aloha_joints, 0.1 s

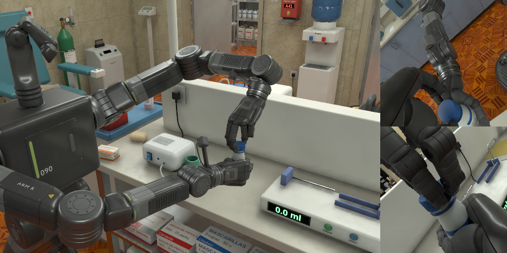R joints 76 -16 -90 60 -103 8 -101, 419 395 186, -40 88 -27, 91 42 1, 0, tips 15 48 118, 17 55 124, 4 50 122, -12 49 120, -28 52 109. L joints -51 121 56 76 145 -89 -82, 442 349 269, 0 -1 -100, 9 100 -1, 33, tips 16 -22 125, 23 -70 125, 7 -69 125, -10 -43 56, -22 -42 51. Torso joints 331. Camera 893 -465 750, -55 72 -42, 80 60 -3
[-0.884, 2.111, 0.974, 1.332, 2.536, -1.549, -1.428, 0.34, 0.016, -0.022, 0.125, 0.023, -0.070, 0.125, 0.007, -0.069, 0.125, -0.010, -0.043, 0.056, -0.022, -0.042, 0.051, 1.321, -0.274, -1.577, 1.053, -1.805, 0.137, -1.767, 0.00, 0.015, 0.048, 0.118, 0.017, 0.055, 0.124, 0.004, 0.050, 0.122, -0.012, 0.049, 0.120, -0.028, 0.052, 0.109, 0.331]

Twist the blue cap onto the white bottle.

[-0.884, 2.111, 0.974, 1.331, 2.536, -1.549, -1.428, 0.40, 0.016, -0.018, 0.125, 0.024, -0.073, 0.125, 0.007, -0.074, 0.125, -0.010, -0.043, 0.057, -0.021, -0.041, 0.051, 1.321, -0.276, -1.575, 1.051, -1.811, 0.139, -1.765, 0.00, 0.019, 0.068, 0.108, 0.020, 0.036, 0.116, 0.005, 0.047, 0.120, -0.011, 0.048, 0.120, -0.027, 0.052, 0.109, 0.331]
